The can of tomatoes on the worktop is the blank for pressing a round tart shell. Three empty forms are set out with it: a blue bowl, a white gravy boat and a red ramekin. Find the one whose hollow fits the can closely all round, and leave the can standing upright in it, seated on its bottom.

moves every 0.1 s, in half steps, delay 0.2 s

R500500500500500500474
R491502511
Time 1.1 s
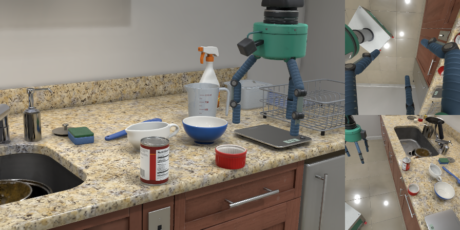C514 R549563476500600500401500517128e619416398

R474506528
R454512550
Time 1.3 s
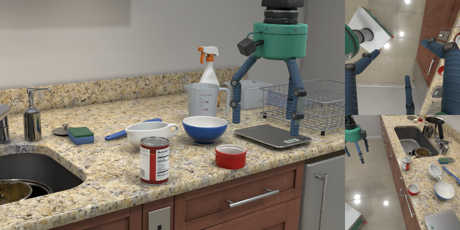C514 R549563476500600500401500517128e619416398

R440518567
R430518580
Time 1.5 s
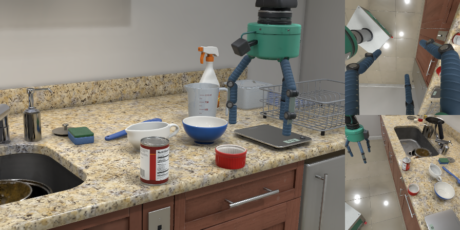C514 R543565483500600500401500517102e614418403

R427518583
R427518583
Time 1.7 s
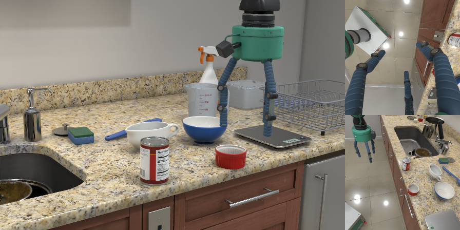C514 R535567492501600499401501517102e607421411

R427518583
R426520584
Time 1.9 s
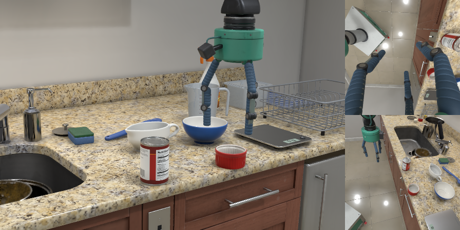C514 R527568500501600499401501517102e600425419

R426520584
R428518585
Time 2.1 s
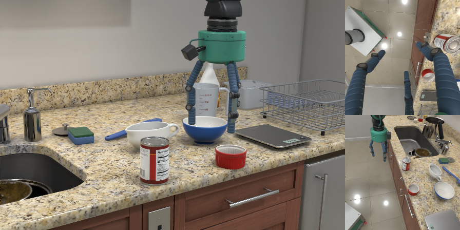C514 R520571509501600499401501517102e594430426

R428518585
R427520583
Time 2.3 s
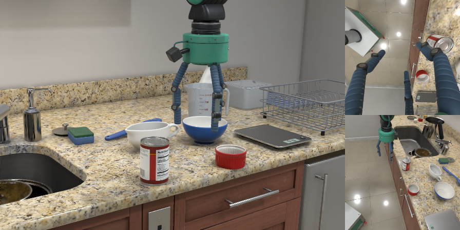C514 R514572516501600499401501517102e587435434

R427522583
R429528581
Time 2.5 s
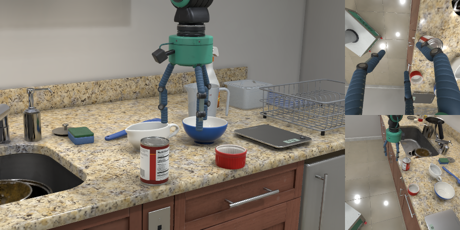C514 R506574524501600499401501517102e581442441

R430534580
R443540564
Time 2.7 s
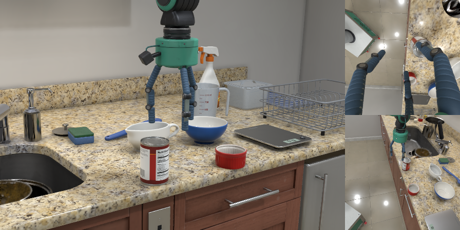C514 R499577533501600499401501517102e575449447

R462540544
R482528522
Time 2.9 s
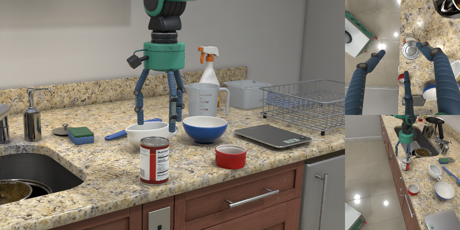C514 R492582540501600499401501517102e570457453

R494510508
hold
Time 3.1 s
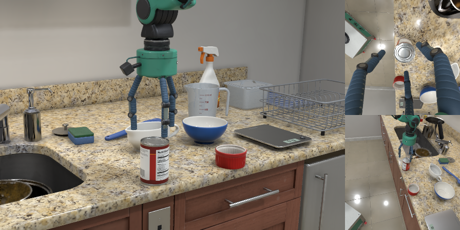C514 R490585543501600499401501517102e568461456

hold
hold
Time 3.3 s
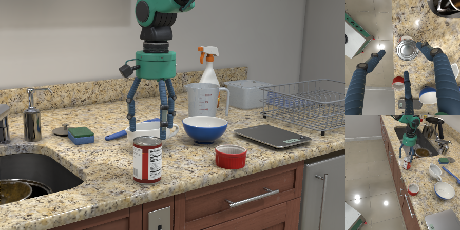C514 R490585543500600500401500517102e568461456

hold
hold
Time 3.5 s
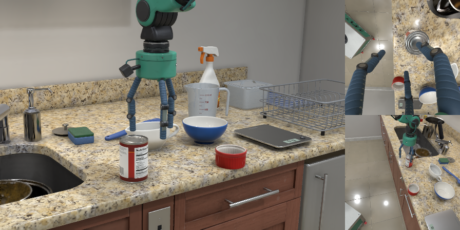C514 R490585543500600500401500517102e568460456

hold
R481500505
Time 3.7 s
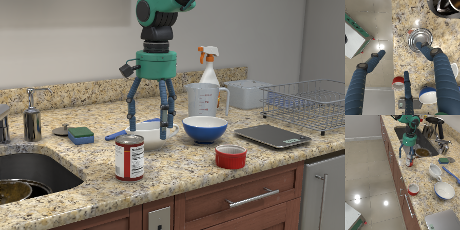C514 R490585543500600500401500517102e568460456

R460502511
R440506516
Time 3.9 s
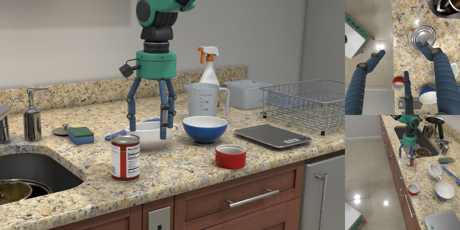C514 R489585543500600500401500517102e567461456

R436510515
R449530512
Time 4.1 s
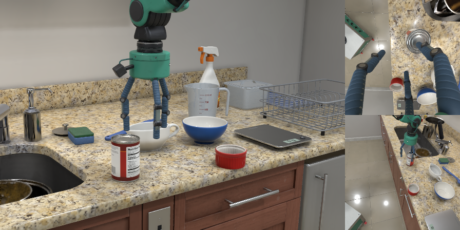C514 R481586545500600500401500517102e563466458

R471554507
R490566502
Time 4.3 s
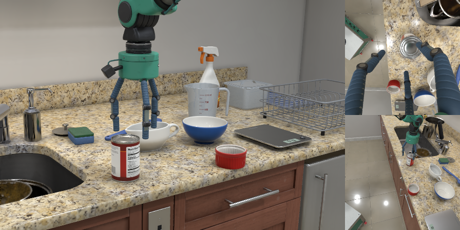C514 R476590547501600500401501517102e559471460

R500566500
R508576499
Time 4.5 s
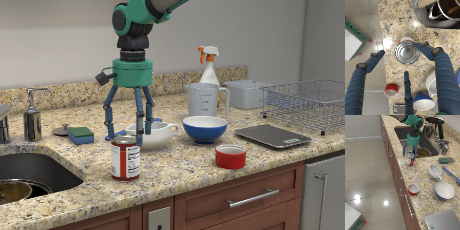C514 R474592547498600501401498517104e558474461

R515574497496500492460
R510540498499500494460
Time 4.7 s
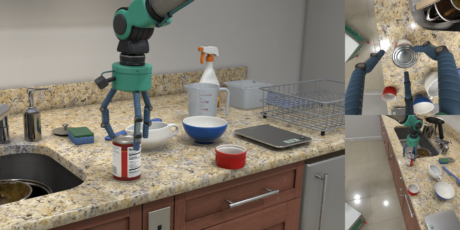C514 R474601547498600500401498517097e557476461

R504506498500500497460
R504498498501500498460
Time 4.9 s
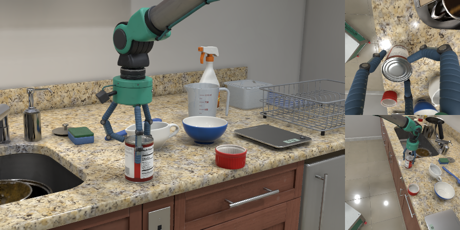C514 R475604547499600500401499517090e556478462

R500500500501500498460
R500500500500500500460
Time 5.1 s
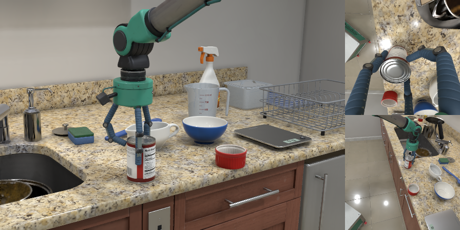C514 R475603547500600500401500517087e556478462

R500500500500500500460
R500498500500500500460
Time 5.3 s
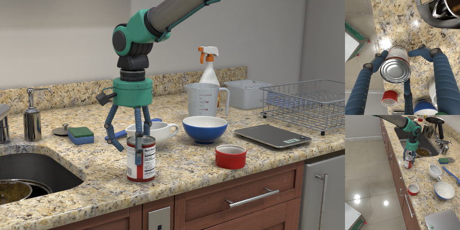C514 R475604547500600500401500517087e556479462

R500498500500500500460
R500498500500500500460
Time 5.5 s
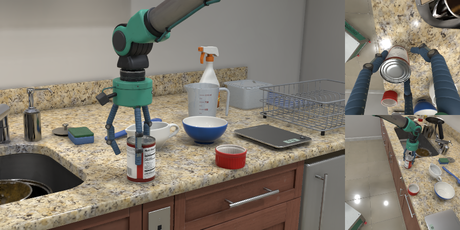C514 R475604547500600500401500517087e556479462

R500498500500500500460
R500498500500500500460
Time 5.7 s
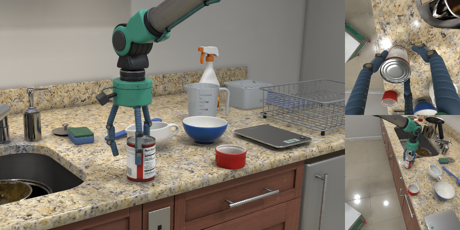C514 R475604547500600500401500517087e556479462

hold
hold
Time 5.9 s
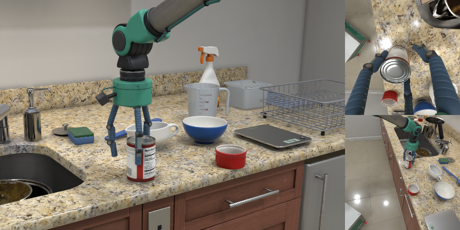C514 R475604547500600500401500517087e556479462

hold
hold
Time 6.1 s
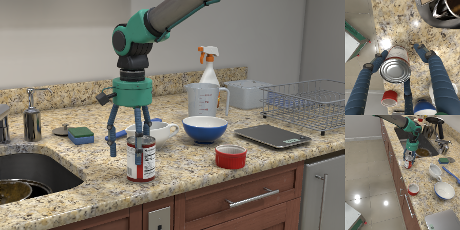C514 R475604547500600500401500517087e556479462

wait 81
R501498498500500500516
hold
hold
hold
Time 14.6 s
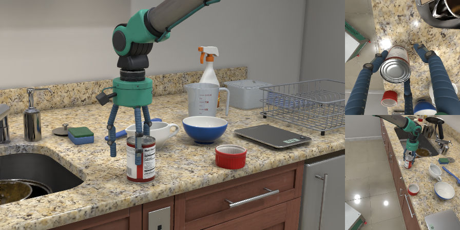C514 R475603547500600500401500517087e556479462

R500500500
hold
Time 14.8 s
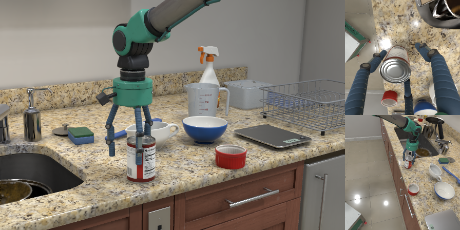C514 R475603547500600500401500517103e556478462

R506500499
R514498499
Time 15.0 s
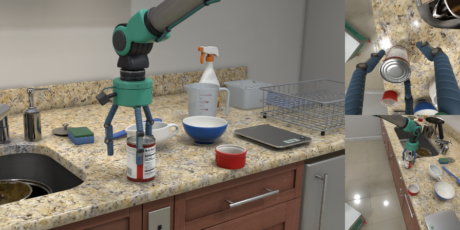C514 R475604547500600500401500517103e556479462

R524498496
R527500496
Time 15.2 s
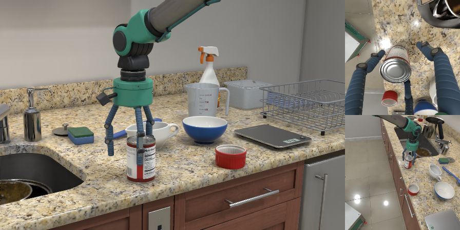C514 R477603547500600500401500517103e557478462

R524502496
hold
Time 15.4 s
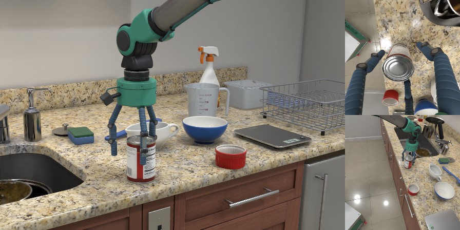C514 R479603546500600500401500517103e558476462

R503498500
R500498500500500500460
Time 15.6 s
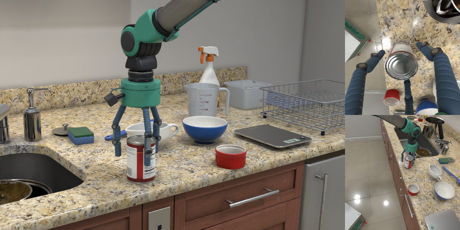C514 R481604546500600500401500517103e559475462

R500498500500500500460
R500498500500500500460
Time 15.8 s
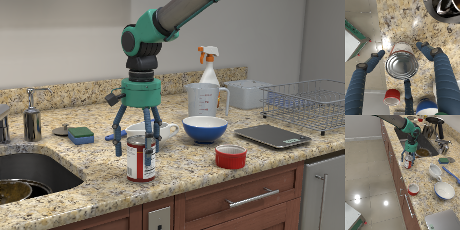C514 R480604546500600500401500517103e559475462

R500498500
hold
R501500498500500500460
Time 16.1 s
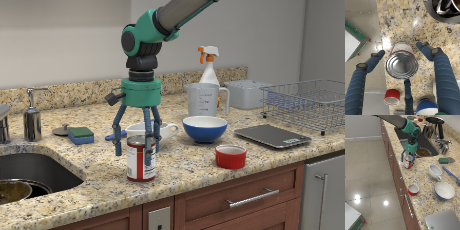C514 R480604546500600500401500517085e559475462

R500500500500500500460
R500500500500500500490
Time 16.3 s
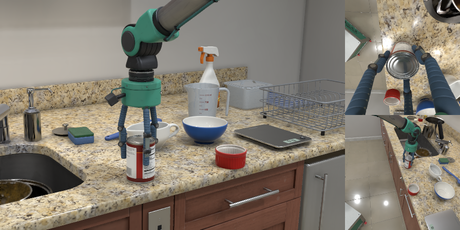C514 R480604546500600500401500517074e559475462

R500500500500500500490
R500500500500500500490
hold
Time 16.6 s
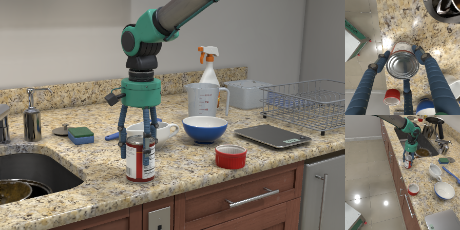C514 R480604546500600500401500517073e559475462

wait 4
R500478500
R502454501
R506422505
R516406508
